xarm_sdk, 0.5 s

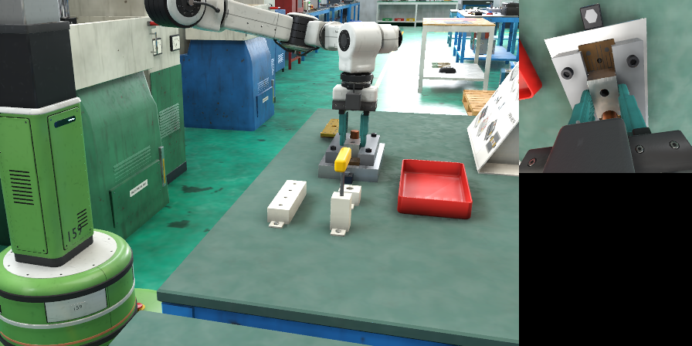R 752 9 70, 0 0 -100, -100 -2 0, 35. Base. Camera 911 -1238 398, -28 91 -31, 96 29 -1
arm.set_servo_cartesian([751.9, 9.5, 70.0, 179.9, -0.2, -88.7])
arm.set_gripper_position(315)
base.move(0.0, 0.0, 0.0)

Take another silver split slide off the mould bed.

arm.set_servo_cartesian([752.9, -9.2, 70.7, 180.0, -0.2, -88.8])
arm.set_gripper_position(2)
base.move(0.1, 0.0, 0.0)
